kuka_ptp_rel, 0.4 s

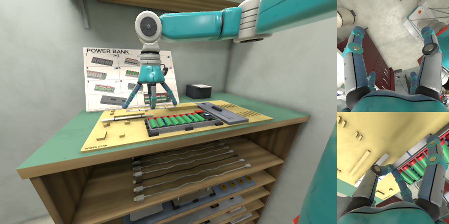R joints 80 66 -72 106 92 -85 -100, 466 -270 58, 1 0 -100, -91 41 -1, 0, tips 0 -7 123, 80 0 119, 0 6 123, -87 0 116. L joints 141 72 -94 84 -49 115 -45, 386 290 430, 0 0 -100, 0 -100 0, 126, tips 0 73 123, 73 0 123, 0 -73 123, -73 0 123. Torso joints 346. Base. Head -41 21. Camera 147 -61 176, 70 -62 -35, -66 -75 0

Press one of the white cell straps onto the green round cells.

R: PTP_REL {A1 -4.78, A2 11.14, A3 1.03, A4 13.87, A5 -0.80, A6 2.81, A7 2.40}
L: PTP_REL {A1 -0.11, A2 0.15, A3 -0.01, A4 0.25, A5 -0.02, A6 -0.15, A7 0.02}
SET_torso({t1 1.0})
